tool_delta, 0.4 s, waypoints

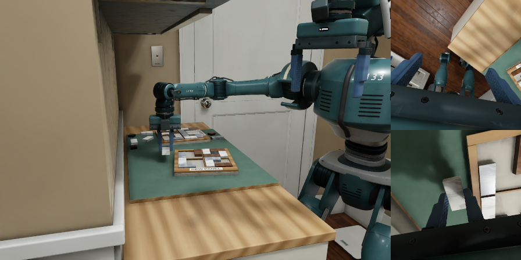R -112 329 1008, -1 100 1, 99 1 10, 28. L 247 62 552, 0 100 0, -64 0 77, 110. Base. Camera 398, 0 25 97, 100 1 0

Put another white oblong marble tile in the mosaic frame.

R424597500499499504494 L500500500500500500500 B500500500
